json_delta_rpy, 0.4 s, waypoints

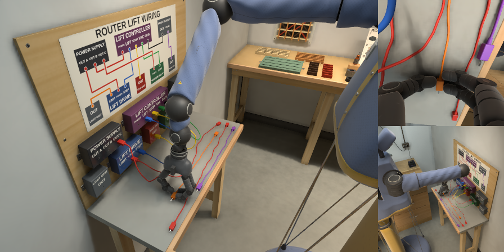R 630 148 6, 0 20 -98, -100 -2 -1, 11, tips 0 -21 159, 15 11 160, -15 16 161. Base. Camera 332 683 768, 33 -74 -58, -91 -41 0

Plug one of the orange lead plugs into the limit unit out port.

{"arm": {"position": {"x": 0.2, "y": 0.1, "z": -0.4}, "grip": 0.03, "thumb": {"thumb_x": 0.0, "thumb_y": 6.6, "thumb_z": -2.4}, "index": {"index_x": 0.0, "index_y": -6.5, "index_z": -2.0}, "middle": {"middle_x": 0.0, "middle_y": -5.0, "middle_z": -2.0}}, "base": {"forward": -0.1, "left": -0.2, "turn_left": 0.0}}
